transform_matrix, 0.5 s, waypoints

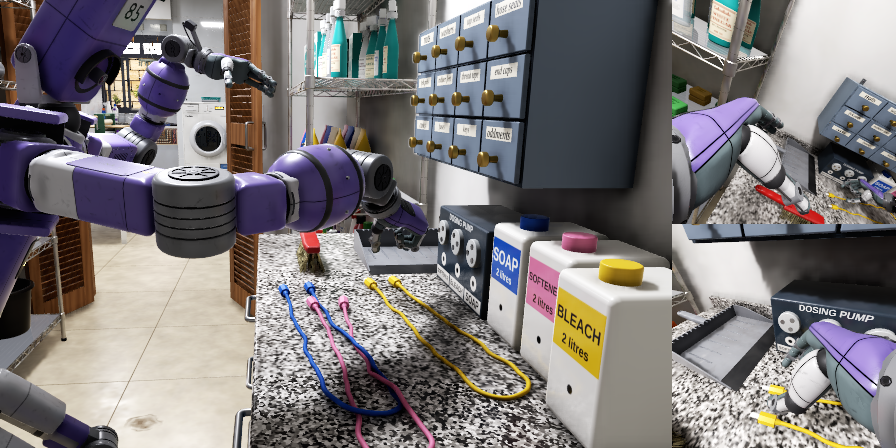R 673 -177 88, 3 57 -82, 100 -5 0, 29, tips 15 16 124, 16 77 126, 6 43 75, -10 40 66. L 499 276 388, 27 -81 -51, -95 -30 -2, 96, tips 15 12 123, 21 -106 124, 4 -106 125, -13 -107 122. Base. Camera 246 -1057 338, 33 92 -21, 94 -33 2
right matrix: 0.046 0.999 0.027 0.673 0.817 -0.054 0.574 -0.177 0.575 -0.004 -0.818 0.088; gripper: 0.029; thumb: 0.015 0.016 0.124; index: 0.016 0.077 0.126; middle: 0.006 0.043 0.075; ring: -0.010 0.040 0.066
left matrix: 0.136 -0.954 0.269 0.499 -0.496 -0.300 -0.815 0.276 0.858 -0.023 -0.514 0.388; gripper: 0.096; thumb: 0.015 0.012 0.123; index: 0.021 -0.106 0.124; middle: 0.004 -0.106 0.125; ring: -0.013 -0.107 0.122
base: 0.000 0.000 0.000

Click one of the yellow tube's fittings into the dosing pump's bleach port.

right matrix: 0.048 0.998 0.029 0.683 0.817 -0.056 0.574 -0.179 0.575 -0.003 -0.818 0.067; index: 0.015 0.078 0.126; middle: 0.006 0.043 0.076
left matrix: 0.136 -0.954 0.268 0.499 -0.496 -0.300 -0.815 0.276 0.858 -0.022 -0.513 0.388
